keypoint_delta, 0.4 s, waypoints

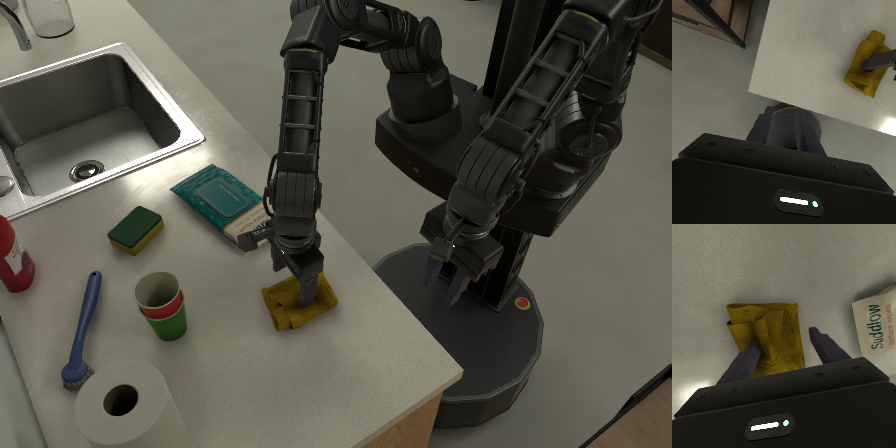R -80 886 652, -8 99 11, -57 -13 81, 80. L 166 770 556, -10 99 2, -64 -8 77, 36. Camera 917, 0 74 67, 100 0 0

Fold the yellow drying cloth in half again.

R466497540500501501500500501
